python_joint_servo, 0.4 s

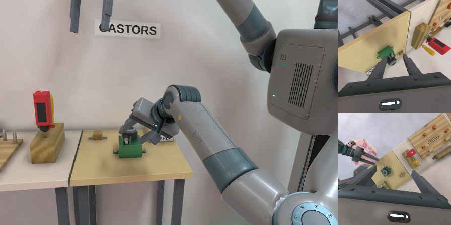R joints 136 -13 144 56 48 89 -65, 738 -202 429, 10 24 -97, 71 -70 -10, 128. L joints 55 29 -58 116 57 -62 -29, 611 -53 125, 35 -71 -61, 86 -1 50, 60. Torso joints 655. Base. Camera 683 663 437, -23 -92 -31, -97 23 6
right.servo_j([2.365, -0.226, 2.505, 0.974, 0.842, 1.559, -1.140])
right.gripper.move(0.128)
left.servo_j([0.967, 0.505, -1.019, 2.029, 1.001, -1.083, -0.501])
left.gripper.move(0.060)
torso.move(0.655)
base.move(0.000, 0.000, 0.000)

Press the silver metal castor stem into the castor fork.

right.servo_j([2.364, -0.226, 2.505, 0.972, 0.842, 1.559, -1.139])
left.servo_j([1.007, 0.556, -0.984, 2.082, 1.072, -1.118, -0.488])
